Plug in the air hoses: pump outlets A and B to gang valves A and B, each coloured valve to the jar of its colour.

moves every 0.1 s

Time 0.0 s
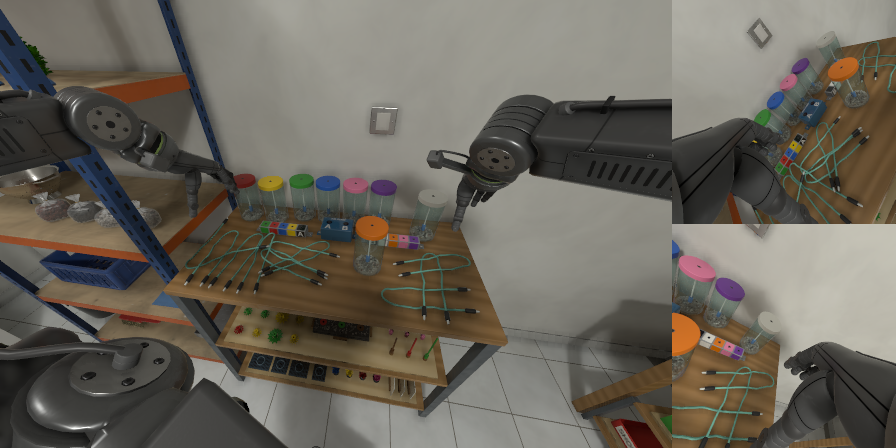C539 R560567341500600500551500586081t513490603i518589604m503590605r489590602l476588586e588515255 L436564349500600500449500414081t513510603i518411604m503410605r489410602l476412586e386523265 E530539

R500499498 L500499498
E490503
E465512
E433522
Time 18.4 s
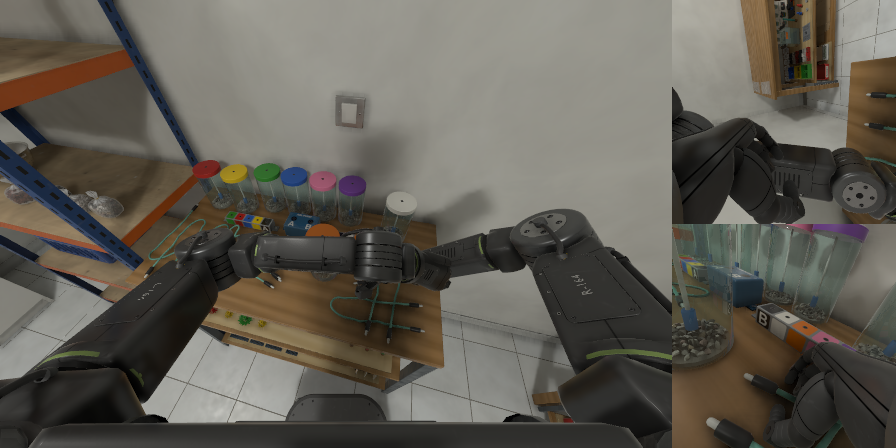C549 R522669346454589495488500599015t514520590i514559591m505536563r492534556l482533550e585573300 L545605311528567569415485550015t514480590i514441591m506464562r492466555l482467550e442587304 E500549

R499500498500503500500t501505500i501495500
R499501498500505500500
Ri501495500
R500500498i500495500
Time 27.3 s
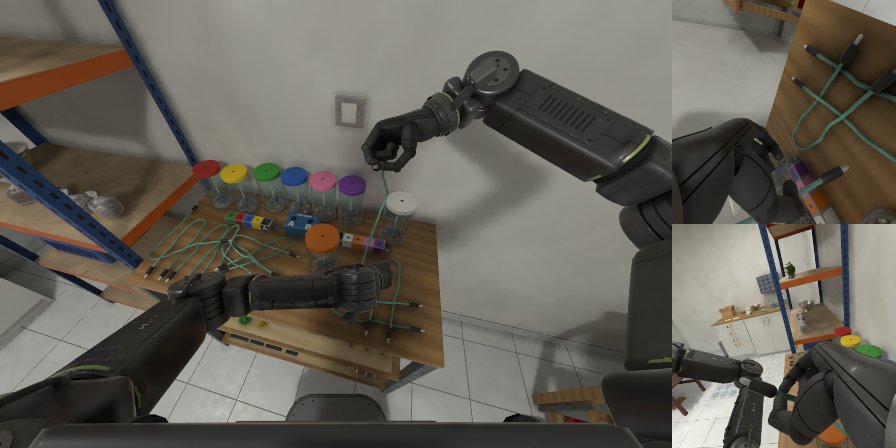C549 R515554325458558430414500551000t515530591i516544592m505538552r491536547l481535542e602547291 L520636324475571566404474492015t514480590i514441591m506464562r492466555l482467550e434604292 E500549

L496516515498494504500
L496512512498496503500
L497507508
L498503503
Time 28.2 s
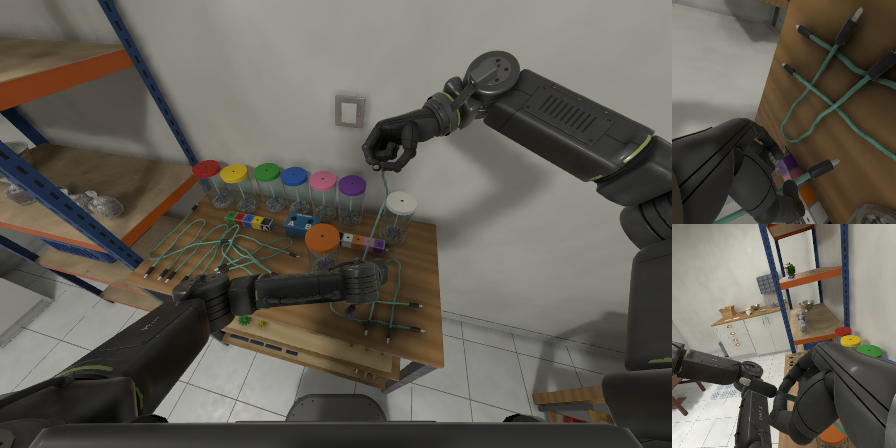C549 R515554325458558430414500551000t515530591i516544592m505538552r491536547l481535542e602547291 L518642329471571564405471488014t514480590i514441591m506464562r492466555l482467550e436604292 E500549

L487521509
L490514512i500505500
L494507509501500499500i501505500
L498502505t500499500
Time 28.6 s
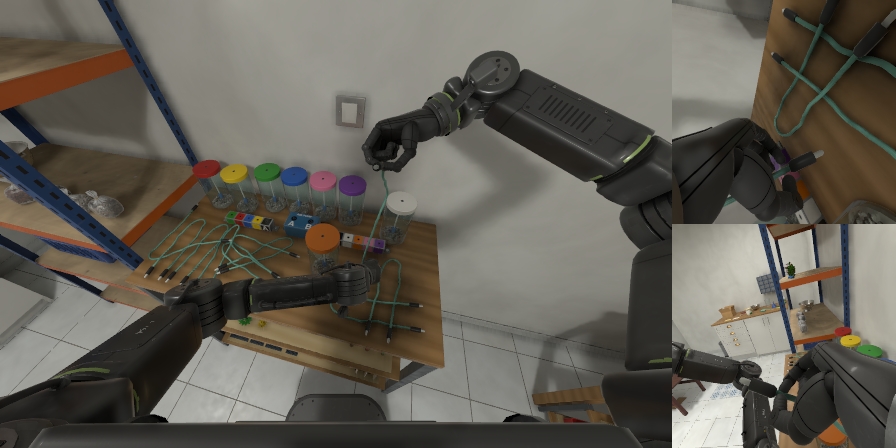C549 R515554325458558430414500551000t515530591i516544592m505538552r491536547l481535542e602547291 L516647333472569567404473488007t515475590i515448591m506464562r492466555l482467550e433606290 E500549

Lt500498500i501505500
Lt500497500i500504500
Lt500497500i500504500
Lt500497500i500504500
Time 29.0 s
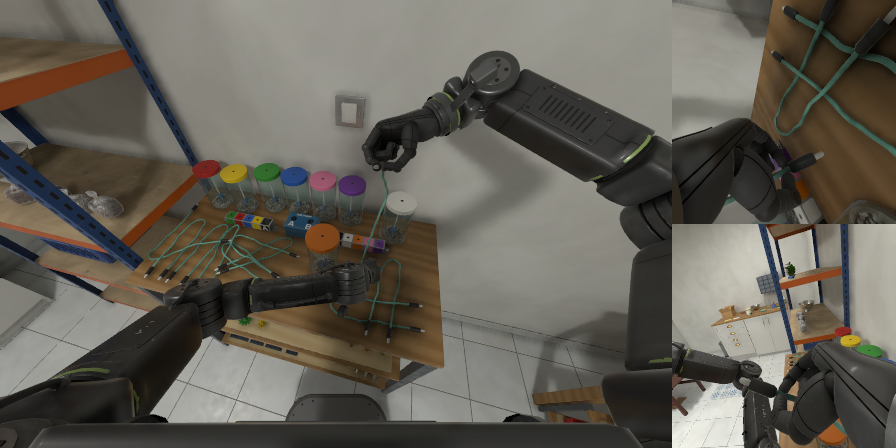C549 R515554325458558430414500551000t515530591i516544592m505538552r491536547l481535542e602547291 L515647333472569567404474488002t515472590i515452591m506464562r492466555l482467550e432606290 E500549

Lt500497500i501504500m499500500
Lt500496500i501504500
Lt500496500i501505500
Lt500495500
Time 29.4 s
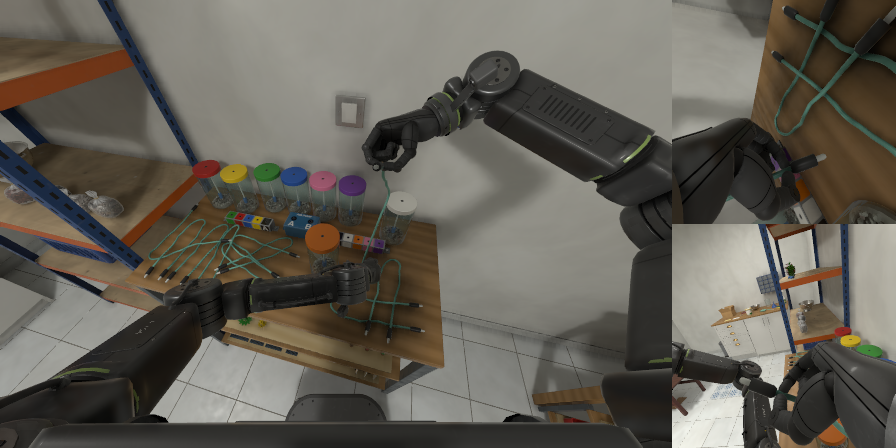C549 R515554325458558430414500551000t515530591i516544592m505538552r491536547l481535542e602547291 L516647333472569567404474488000t515471592i516455593m505464562r492466555l482467550e433606290 E500549

Lt500499499i500501499
Lt501488493i502510492m500500499r500500499l500500499
Lt503480486i504519485m500500497r500500498l500500498
Lt504475481i506523480r500500497l501500498
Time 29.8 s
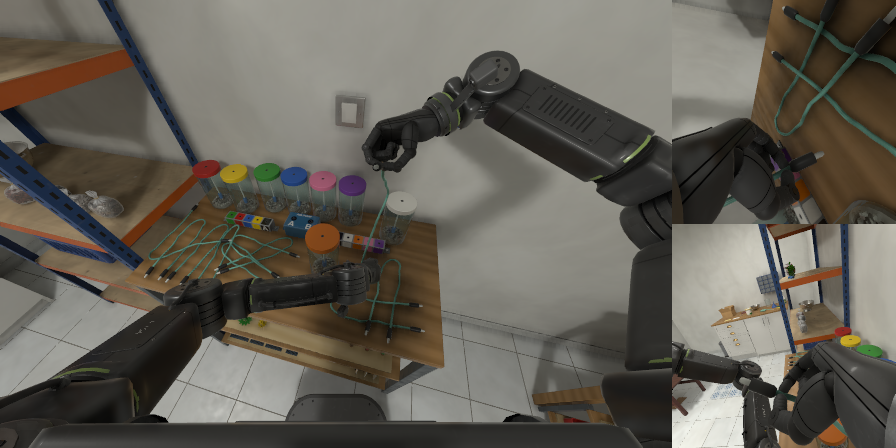C549 R515554325458558430414500551000t515530591i516544592m505538552r491536547l481535542e602547291 L516647333472569567404474488000t515469591i516455592m505464561r492466554l482467549e433606290 E500549

Lt503478485i505520484m500500497l501500498
Lt502483490i504516489m500500497r500500498l501500498
Lt502487493i503513492r500500498l500500498
Lm500500497r500500498l500500498
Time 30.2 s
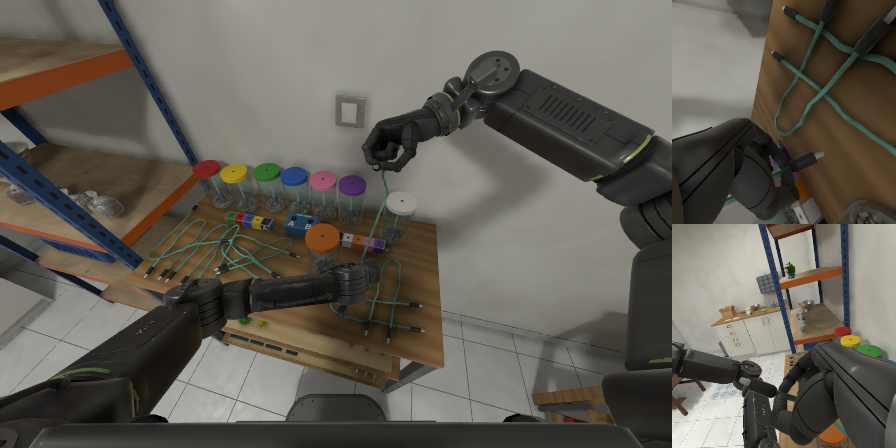C549 R515554325458558430414500551000t515530591i516544592m505538552r491536547l481535542e602547291 L516647333472569567404474488000t515469591i516455592m505464557r492466551l483467546e433606290 E500549

Lr500500498l500500498
Lm500500497r500500498
Lt502486492i503514491r500499498l500499498
Lt502485492m500499498
Lt502485491i503514490
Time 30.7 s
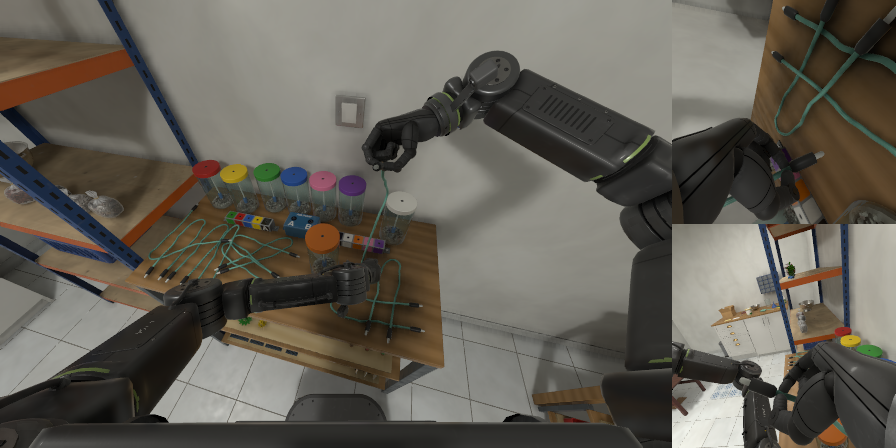C549 R515554325458558430414500551000t515530591i516544592m505538552r491536547l481535542e602547291 L516647333472569567404474488000t515470591i516455592m505463553r492466548l482466544e433606290 E500549

L499499499t502484491i503515490r499499499l500499499
R501500498501499500500 L494492500t502484490i503516489m500499499
R504501498503499500500 L487482501499501499500t502483490
R507504499508498500500 L479467502498503497500i503516488r500499499l500499500e473481508
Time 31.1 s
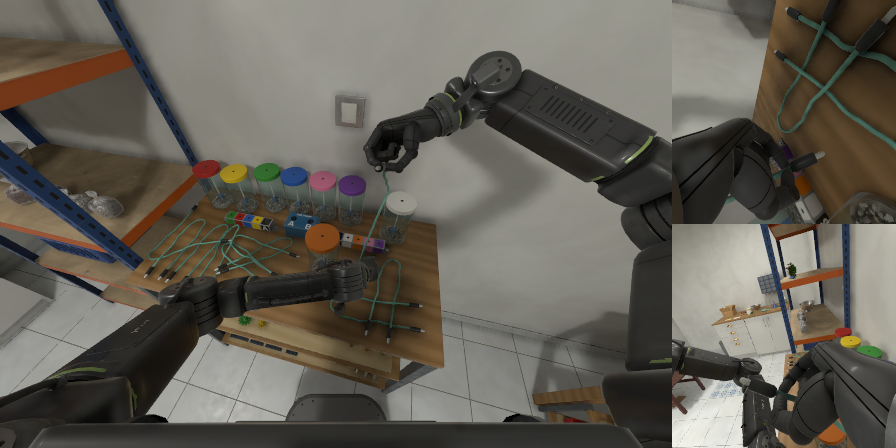C549 R516554325459559430414499550000t515530591i516544592m505538552r491536547l481535542e602547290 L514645333473569567404474488000t515469591i516455592m505462552r491465547l482465543e431605290 E500549

R507509502514497500500 L473454502497506495500t502482489i503517488
R506516506519496499500 L472446502496507494500t503481487i504518486
R503522510521495499500 L474444502495508493500t503479486i504520484
R501526514523495499500 L478447504495508493500t503477483i505522481
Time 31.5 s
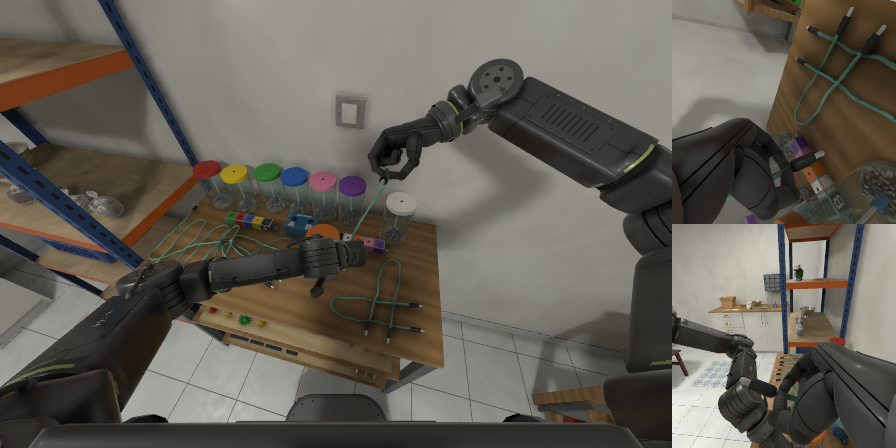C549 R518561328462573443411489545000t515530591i516544592m505538552r491536547l481535542e604549289 L505627334484575565402481498000t515469591i516455592m505462552r492464547l482465543e418596293 E500549

R500529517523495500500 L481452507496508493500t504475482i506523480
R499531519523495500500e497509504 L482459511497508493500
R499532520523495499500t502519488i504482486 L483465514497507493500
R498532520524495499500t503522486i505479483 L483471518498507493500
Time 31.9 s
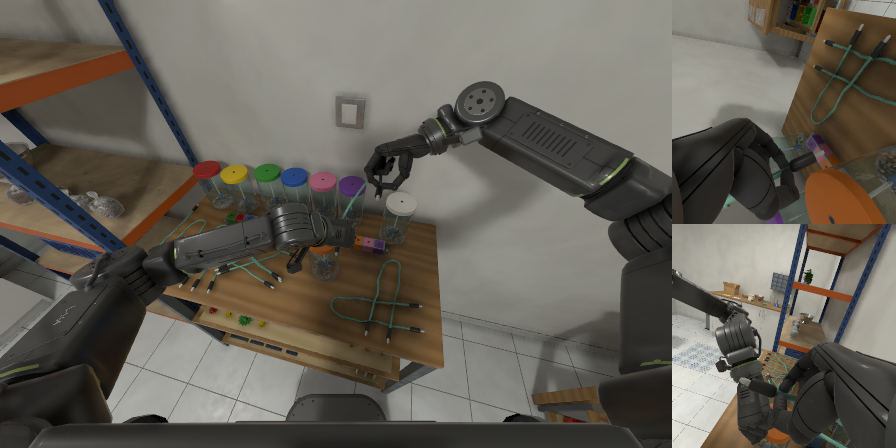C549 R519571335465585460409480536000t515530591i516544592m505538552r491536547l481535542e603553290 L500615338495578563401488507000t515469591i516455592m505462552r492464547l482465543e409587294 E500549

R498533521524495499500t504524483i506477480 L483476521499506493500
R499533522523495499500t504526480i506476477 L483482524500505494500
R499534522523495499500t505528476i507474473 L483487525500505494500
R499535522523495499500 L483491527502504495500
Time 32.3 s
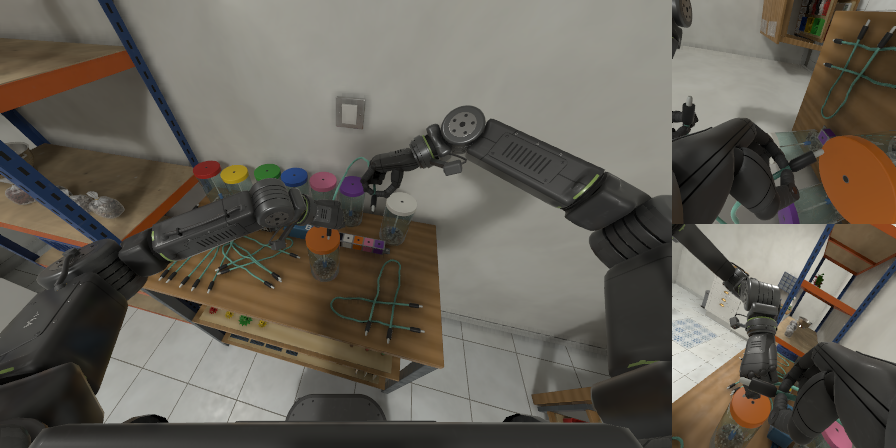C549 R518585344468594486407472522000t515531590i516544592m505538552r491536547l481535542e602558291 L494608347506578562401496514000t515469591i516455592m505462552r492464547l482465543e403581293 E500549

R498535521524495499500e496515502 L483495529503504495500
R498534521524495499500 L482499529504503495500
R498534520523495499500 L482503530504503496500
R497534520523496499500 L482506530505503497500
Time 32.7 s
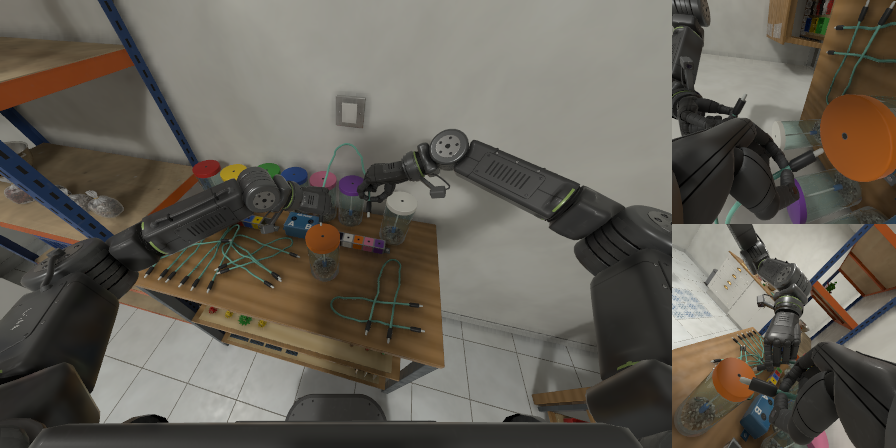C549 R518596353470595510405469508000t515531590i516545592m505538552r491536547l481535542e600563292 L489607358513575564402501518000t515469591i516455592m505462552r492464547l482465543e401580292 E500549

R496535519523496499500t505527477 L483509530506503497500
R496535518523495499500t504526479i507474475 L483511529507502497500
R495535517523495499500t505527477i508473473 L484514528507502498500
R494535517523495499500t504525479i507474476e490524500 L485516527508501499500
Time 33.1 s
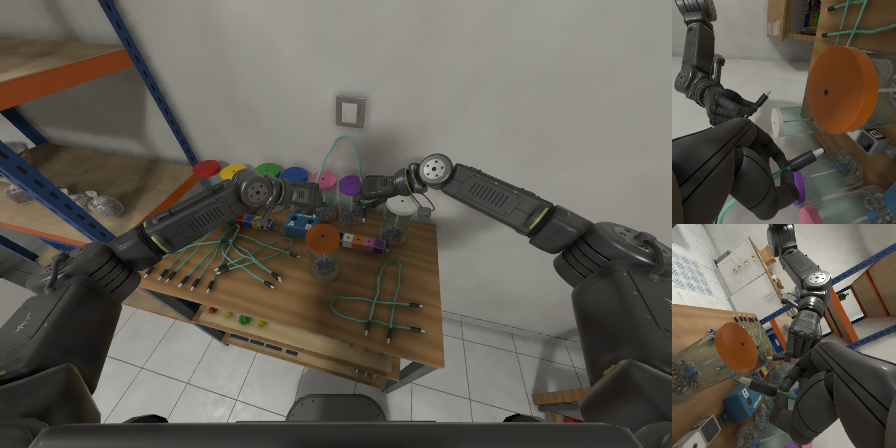C549 R517608360469589533405470494000t515531590i516545592m505538552r491536547l481535542e598571291 L483611368517570569402503522000t515469591i516455592m505462552r492464547l482465543e401581292 E500549

R492535517524495499500t504523482i506476479e488525500 L486518526508501499500
R491535516524495499500t504525480i507475477e486527500 L486520524509501499500
R489535515523495499500t505527477i508473473e483530499 L487521523509501499500
R487535514523495498500e480532498 L489523521510501499500
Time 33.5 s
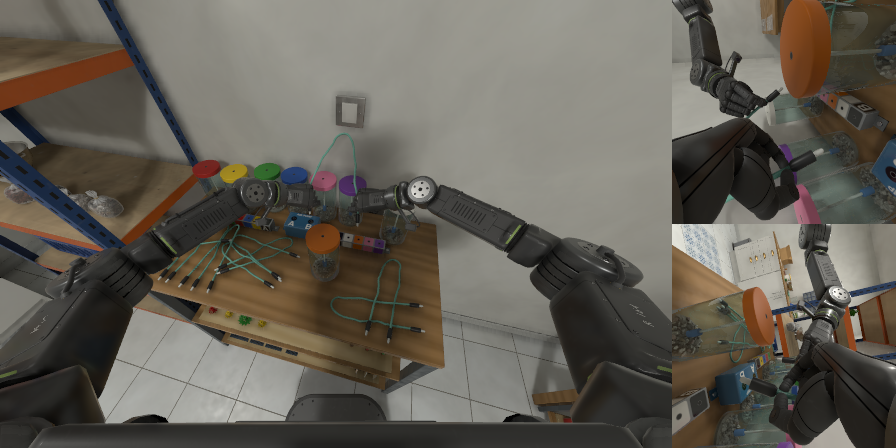C549 R513620367468578554405475480000t515531590i516545592m505538552r491536547l481535542e594580291 L479618377519563576403502523000t515469591i516455592m505462552r492464547l482465543e404585291 E500549

R485536514523495498500e476534498 L490524519510501500500
R482535514524495498500e472535497 L492525518510501500500
R479535513523495499500e467536497 L494526516510500501500
R478531512522495499500 L497524514509500501500
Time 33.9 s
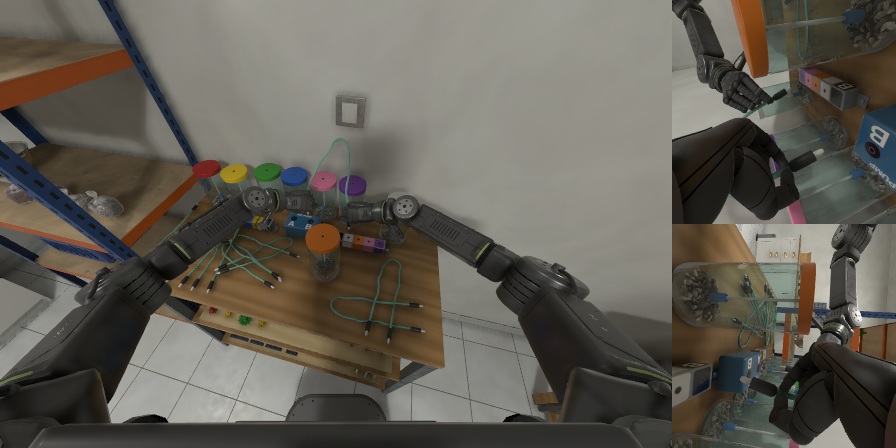C549 R507632373465561571407484468000t515531590i516545592m505538552r491536547l481535542e585592290 L476627384520554582403499524000t515469591i516455592m505462552r492464547l482465543e409592291 E500549

R478527511519496499500 L499522511507500501500
R480520509516497499500 L500518509505500500500
R482515506513497499500 L501514508503500500500
R487509503509498499500 L501508505
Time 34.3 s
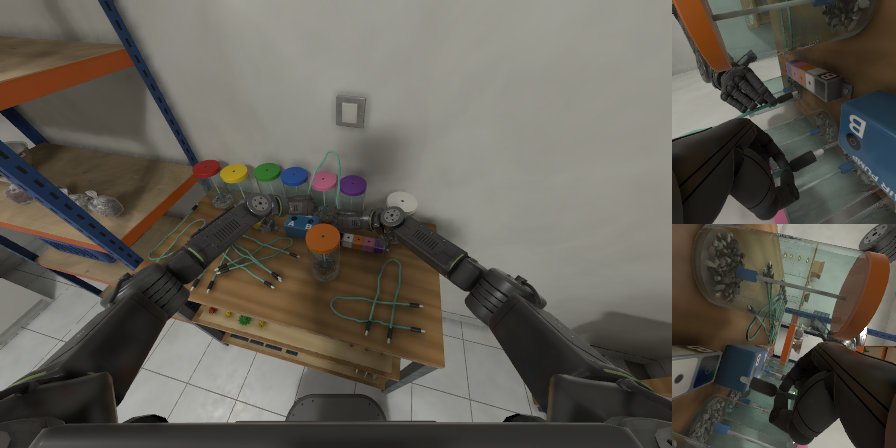C549 R500639377462548579408491461000t515531590i516545592m505538552r491536547l481535542e574601289 L476633388520549585403498525000t515469591i516455592m505462552r492464547l482465543e415596291 E500549

Rt504525479i507474476 L501503502
Rt503522484i506477481m500500499r500500499l500501499
Rt503518488i505480485r500501498
Rt502514491i504484489r500501499
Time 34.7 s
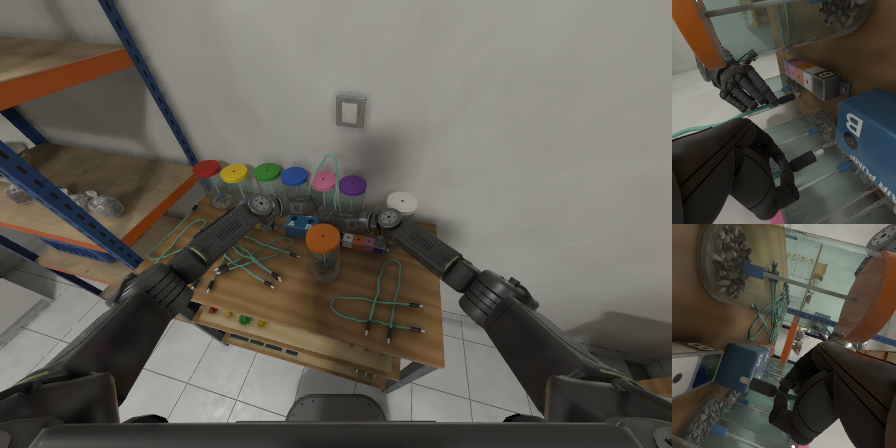C549 R499640377462546580408493461000t515531591i516544592m505538551r491537546l481536542e571602289 L477633389520549585403497525000t515469591i516455592m505462552r492464547l482465543e417597291 E500549

Rl501500500
Rm500500501r500500501
Rl501499501
R501499499 L501499498
R502498499
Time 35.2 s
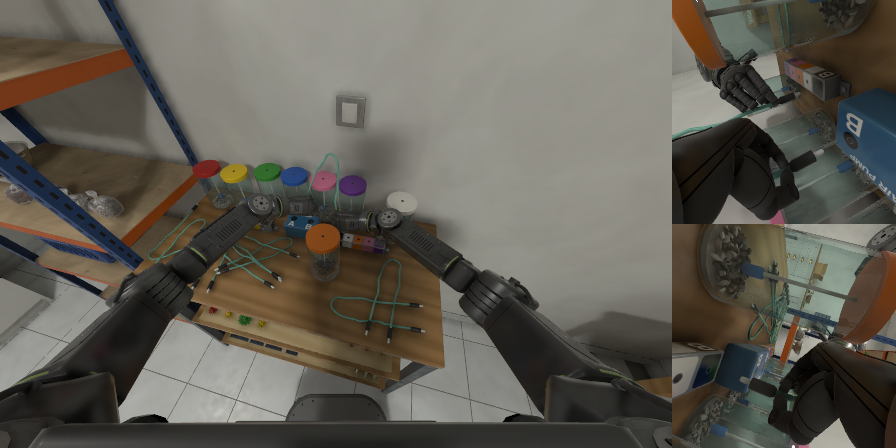C549 R499640377462546580408493461000t515530591i516544592m505538552r491537547l482535542e572602289 L477633389520549585403497525000t515469591i516455592m505462552r492464547l482465543e417597291 E500549

hold
L501498498
R500499499
hold
